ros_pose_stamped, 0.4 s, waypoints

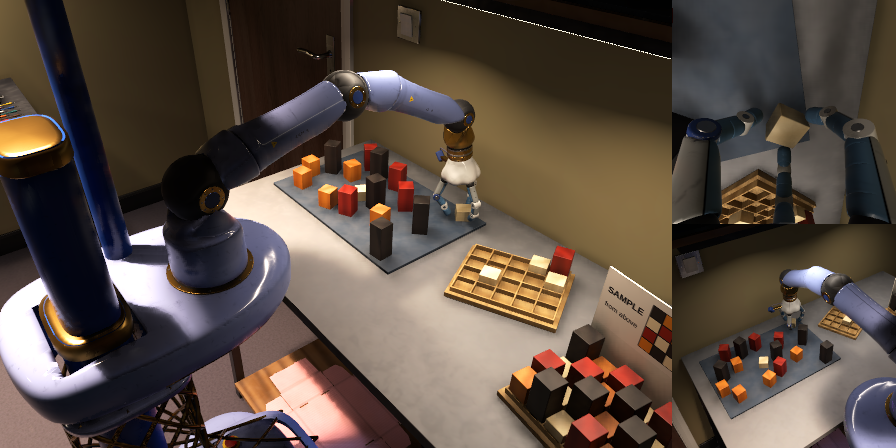R 716 -36 34, 9 -10 -99, 72 -68 14, 56, tips 0 -35 146, 31 18 147, -31 18 147. Base. Camera -239 -808 817, 49 67 -57, 80 -60 -2
pose: {position: {x: 0.7164, y: -0.0364, z: 0.0343}, orientation: {x: 0.917, y: 0.393, z: 0.023, w: 0.066}}
gripper: {position: 0.0557}
thumb: {thumb_x: 0.0000, thumb_y: -0.0355, thumb_z: 0.1463}
index: {index_x: 0.0313, index_y: 0.0180, index_z: 0.1469}
middle: {middle_x: -0.0310, middle_y: 0.0182, middle_z: 0.1470}
base: {forward: 0.0000, left: 0.0000, turn_left: 0.000}

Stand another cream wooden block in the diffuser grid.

pose: {position: {x: 0.7164, y: -0.0365, z: 0.0344}, orientation: {x: 0.915, y: 0.396, z: 0.027, w: 0.067}}
gripper: {position: 0.0250}
thumb: {thumb_x: 0.0000, thumb_y: -0.0291, thumb_z: 0.1451}
index: {index_x: 0.0227, index_y: 0.0135, index_z: 0.1450}
middle: {middle_x: -0.0224, middle_y: 0.0126, middle_z: 0.1450}
base: {forward: 0.0000, left: 0.0002, turn_left: 0.000}
